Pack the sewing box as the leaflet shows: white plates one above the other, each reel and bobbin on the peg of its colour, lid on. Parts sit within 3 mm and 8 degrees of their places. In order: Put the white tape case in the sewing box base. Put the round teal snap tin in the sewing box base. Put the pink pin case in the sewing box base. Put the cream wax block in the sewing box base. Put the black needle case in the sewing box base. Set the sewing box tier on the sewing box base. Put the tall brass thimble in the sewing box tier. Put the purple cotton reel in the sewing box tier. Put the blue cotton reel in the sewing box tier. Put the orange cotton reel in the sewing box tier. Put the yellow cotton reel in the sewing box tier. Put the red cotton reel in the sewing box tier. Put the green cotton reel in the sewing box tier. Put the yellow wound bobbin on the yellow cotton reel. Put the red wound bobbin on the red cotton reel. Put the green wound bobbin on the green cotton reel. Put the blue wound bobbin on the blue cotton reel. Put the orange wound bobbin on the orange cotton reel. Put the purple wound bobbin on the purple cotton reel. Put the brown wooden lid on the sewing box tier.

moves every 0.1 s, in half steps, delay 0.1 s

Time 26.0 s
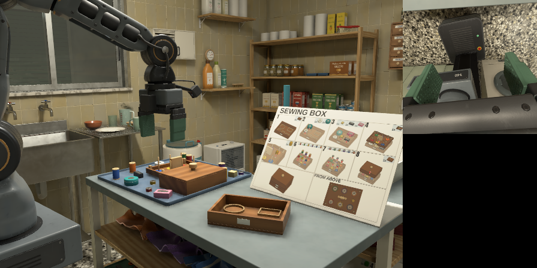C510 R479540455500600500575500433094e407459421

hold
B500500502
B500500509
B500500519
B500500529
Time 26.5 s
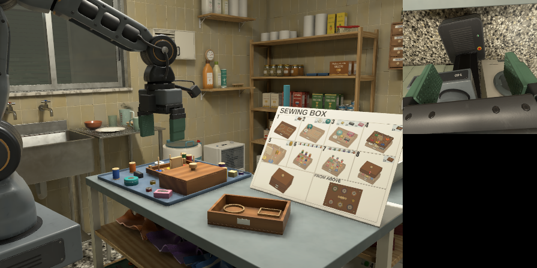C510 R478540457500600500576500435094e407459422

B500500537
B500500545
R498500502 B500500552
B500500559
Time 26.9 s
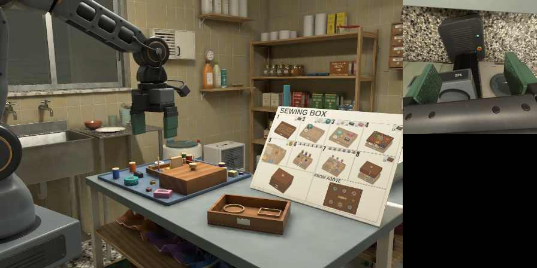C510 R470540468500600500584500445094e404459424

B500500565
B500500571
B500500576
B500500578
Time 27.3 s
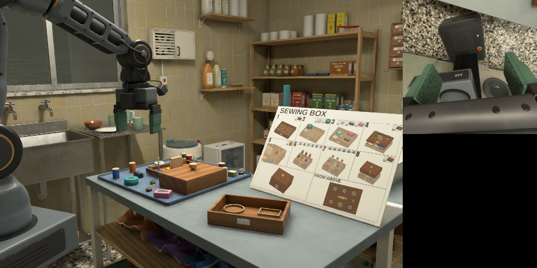C510 R456540483500600500593500464094e401459427

B500500581
B500500583
B500500583
B500500582
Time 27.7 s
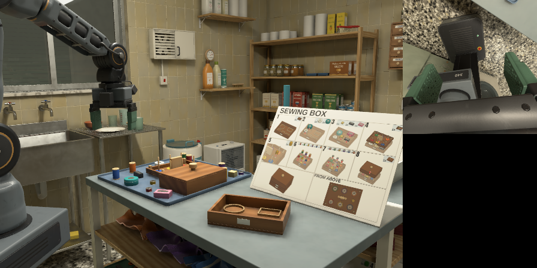C510 R435540497500600500599500488094e395459429

B500500582
B500500580
B500500575
B500500570
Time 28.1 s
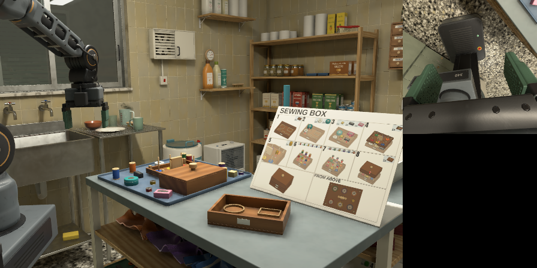C510 R413540506500600500599500511094e390459430

B500500565
B500500559
B500500552
B500500543
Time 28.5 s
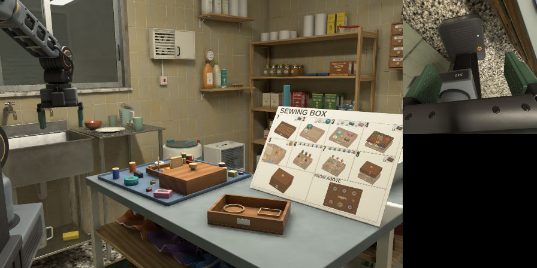C510 R395540508500600500596500529094e386459430

B500500534
R502500500 B500500526
B500500517
B500500508
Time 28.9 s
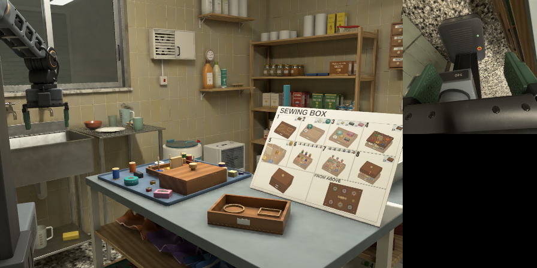C510 R386540508500600500593500536094e384459429

B506500501
B518500499
B532500499
R499502506 B545500500
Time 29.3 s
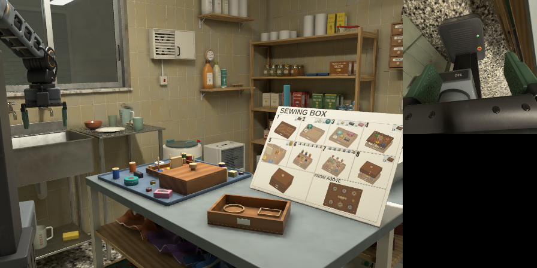C510 R384540515500600501593500537094e381459436

B554500500
B559500500
B560500500
B556500500
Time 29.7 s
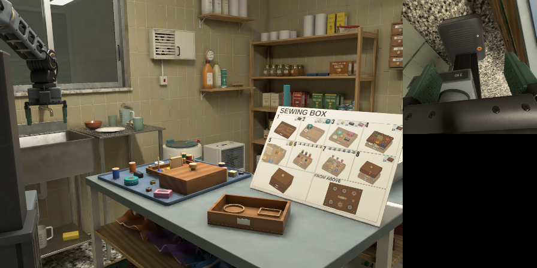C510 R375540538500600500593500537094e372459459

B548500500
B538500500
B525500500
hold
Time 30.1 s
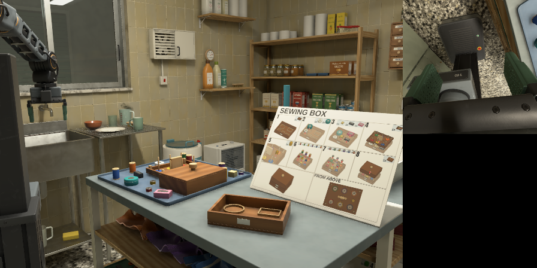C510 R369541554500600500593500537094e366460474

B501500496
R501498496 B499500488
B500500478
B500500469
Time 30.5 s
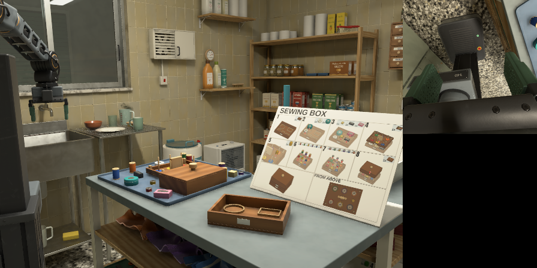C510 R372540554500600500594500534094e367459474

R502500500 B500500461
B499500454
B500500448
B500500441
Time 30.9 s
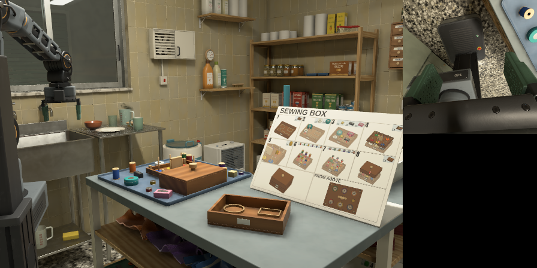C510 R385540552500600500598500521094e370460475

B500500435
R502500500 B500500430
B500500426
B500500422
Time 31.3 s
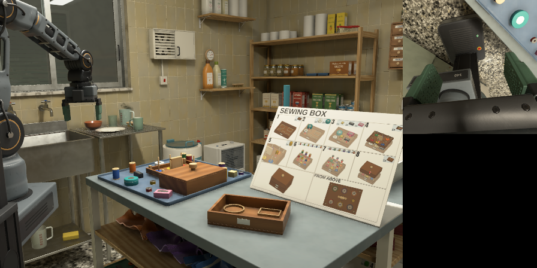C510 R406540548500600500600500501094e375459475

B500500419
B500500416
B500500415
B500500416
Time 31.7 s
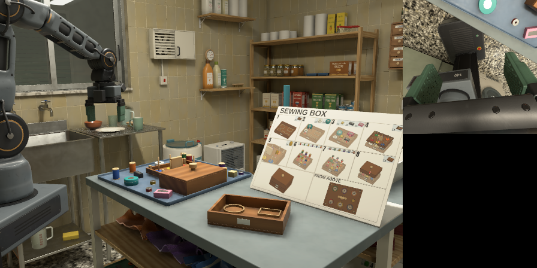C510 R428540536500600500597500476094e380459473

B500500417
B500500417
B500500420
B500500424
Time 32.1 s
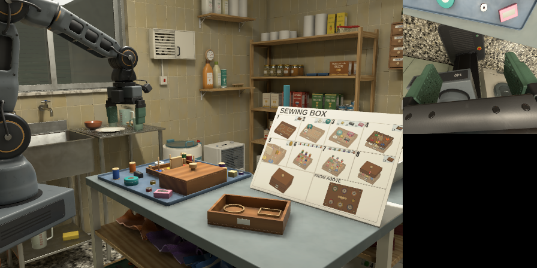C510 R447540520500600500589500454094e385459470

B500500426
B500500432
B500500437
B500500443
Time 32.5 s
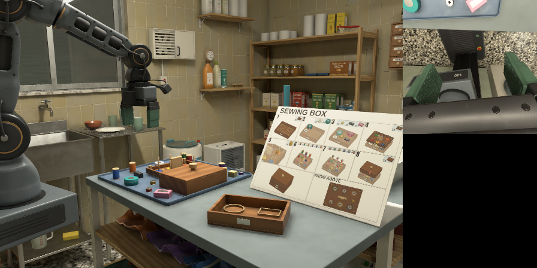C510 R459540503500600500577500437094e389459467

B500500450
B500500458
B500500466
R498500502 B500500473
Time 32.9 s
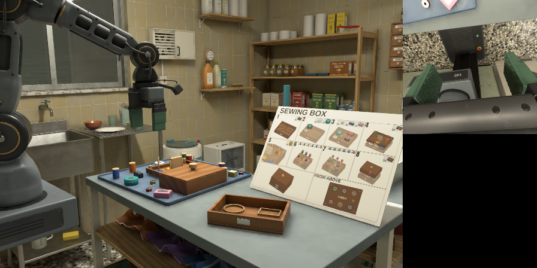C510 R465540491500600500568500427094e391459465

B500500482
B500500490
hold
hold
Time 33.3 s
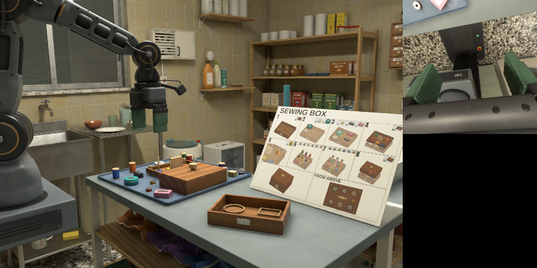C510 R467540488500600500566500425094e391459464

hold
B504500500
B517500500
B533500500
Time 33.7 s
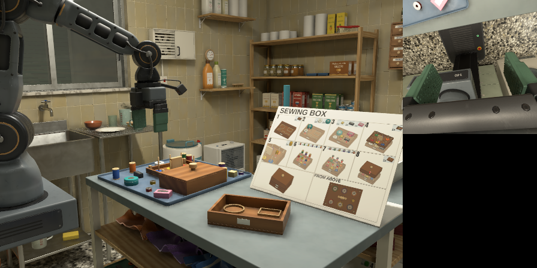C510 R468540489501600501566500425094e393459466

B545500500
B548500500
B544500500
B533500500
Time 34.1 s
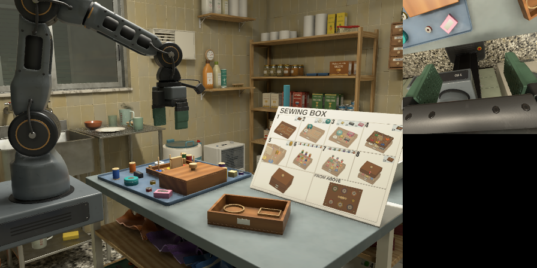C510 R483540502500600500566500425094e408459478

B516500500
hold
hold
hold
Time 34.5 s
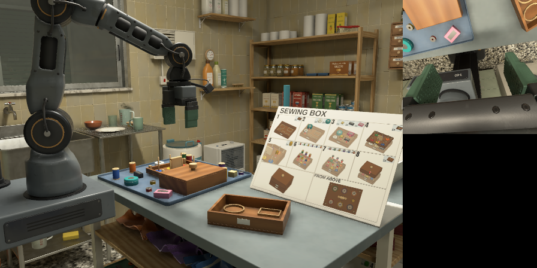C510 R486540505500600500566500425094e411459481

hold
R497482513500504500462
R491468533500506500500
R485468565500510500500
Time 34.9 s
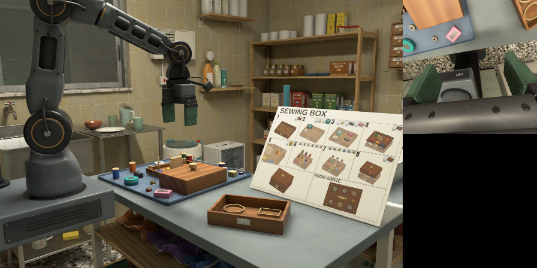C510 R485537508500600500564500423090e410459481

R478480589500512500500
R473490604500514500500
R472496610500516500500
R474500610500516500500
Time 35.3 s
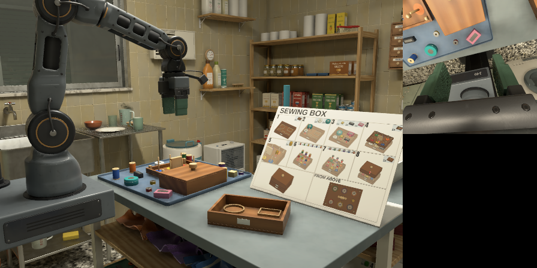C510 R480534529501600500556499417056e412460484

R474502608500514500500
R472502610502514502500
R472500610502514502500
R472500610502514500500
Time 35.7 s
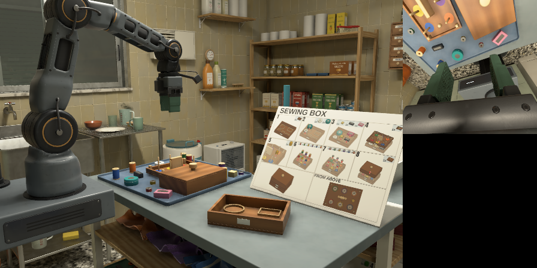C510 R474534552500600500547500411056e417462493

R474502610502516500500
R474502610500516500500
R474506608500514500500
R474516608502514500500
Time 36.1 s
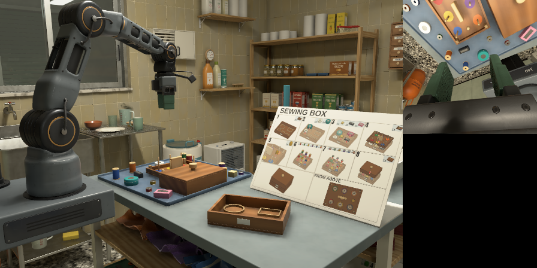C510 R468534575500600499536499407056e422467507

R476528605502514500500
R478548597502514500500
R480568586502516500500
R483584571502516500500
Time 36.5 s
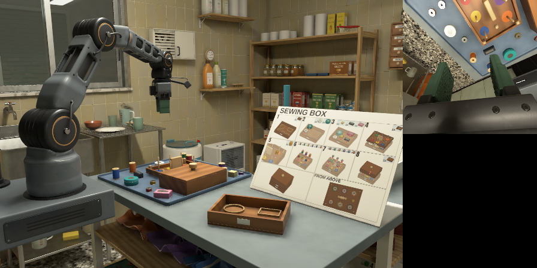C510 R463543596500600500526499403056e425476522

R488596558500514500500
R492604541500514502500
R494610530502514502500
R496610519502514500500
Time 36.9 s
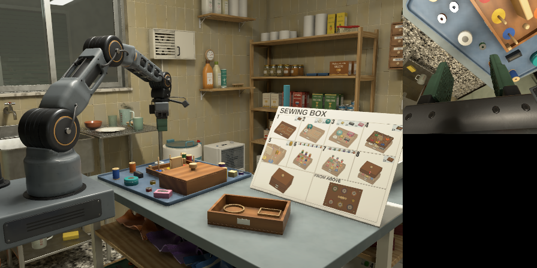C510 R461565606500600500515500401056e428487533

R497610513502514500500
R499592506502512500500
R500568502500508500500
R500536500500504500500
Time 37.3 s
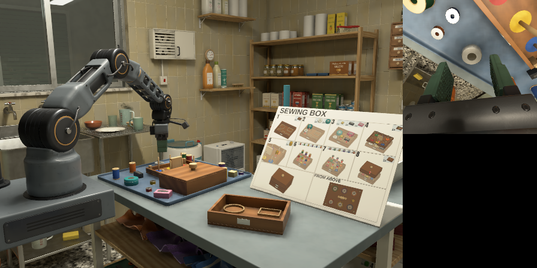C510 R460584608500600500507500400056e430496539

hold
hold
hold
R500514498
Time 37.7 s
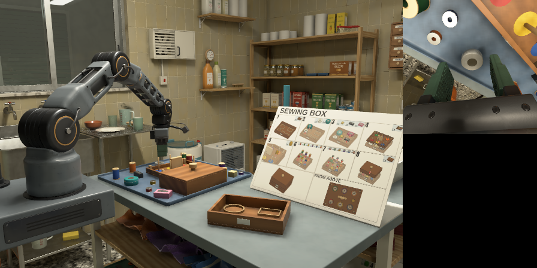C510 R460586608500600500506500400056e430496539

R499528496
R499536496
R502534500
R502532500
